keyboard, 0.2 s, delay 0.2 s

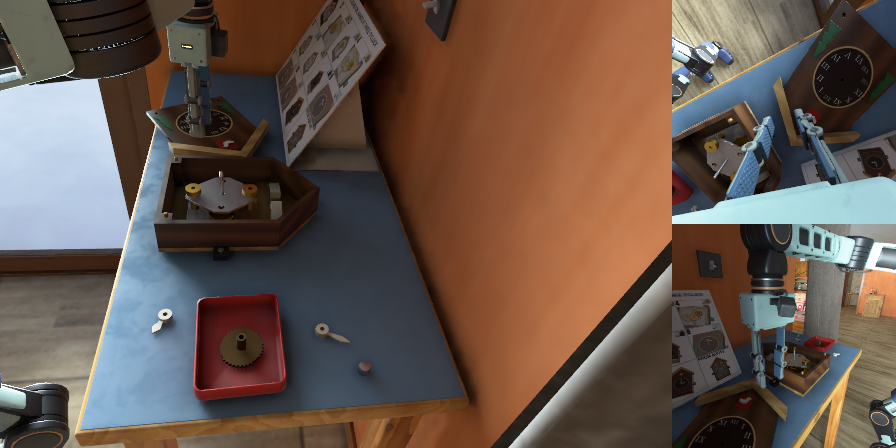R -195 449 762, 0 100 -1, 3 1 100, 38. Camera 540, 9 66 75, 99 -13 0

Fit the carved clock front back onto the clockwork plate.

> f8
